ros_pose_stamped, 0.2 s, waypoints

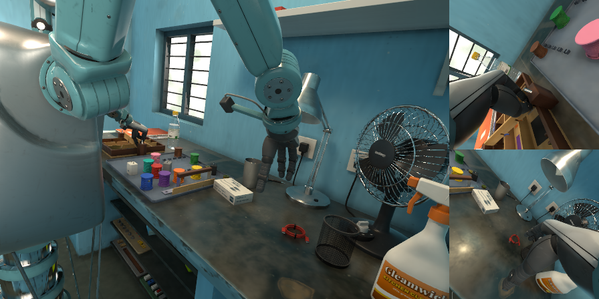R 302 -500 206, 0 0 -100, 100 0 0, 96, tips 15 -12 123, 21 106 124, 4 106 125. L 521 308 53, 15 20 -97, -98 14 -13, 0, tips 15 -40 124, 17 -52 126, 6 -45 63. Base. Camera -135 -672 376, 79 56 -25, 60 -79 13
right_pose: {position: {x: 0.3019, y: -0.5003, z: 0.2059}, orientation: {x: 0.707, y: 0.707, z: 0.000, w: 0.000}}
right_gripper: {position: 0.0960}
right_thumb: {thumb_x: 0.0150, thumb_y: -0.0119, thumb_z: 0.1231}
right_index: {index_x: 0.0212, index_y: 0.1056, index_z: 0.1243}
right_middle: {middle_x: 0.0041, middle_y: 0.1062, middle_z: 0.1253}
left_pose: {position: {x: 0.5212, y: 0.3080, z: 0.0531}, orientation: {x: -0.656, y: 0.744, z: 0.023, w: 0.125}}
left_gripper: {position: 0.0000}
left_thumb: {thumb_x: 0.0151, thumb_y: -0.0395, thumb_z: 0.1240}
left_index: {index_x: 0.0165, index_y: -0.0525, index_z: 0.1259}
left_middle: {middle_x: 0.0062, middle_y: -0.0447, middle_z: 0.0632}
base: {forward: 0.0000, left: 0.0000, turn_left: 0.000}

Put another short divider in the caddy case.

right_pose: {position: {x: 0.3021, y: -0.5005, z: 0.2066}, orientation: {x: 0.707, y: 0.707, z: 0.000, w: 0.000}}
left_pose: {position: {x: 0.5206, y: 0.3063, z: 0.0588}, orientation: {x: -0.655, y: 0.746, z: 0.024, w: 0.120}}
left_thumb: {thumb_x: 0.0182, thumb_y: -0.0569, thumb_z: 0.1172}
left_index: {index_x: 0.0195, index_y: -0.0351, index_z: 0.1188}
left_middle: {middle_x: 0.0063, middle_y: -0.0447, middle_z: 0.0632}
base: {forward: 0.0001, left: 0.0005, turn_left: 0.000}
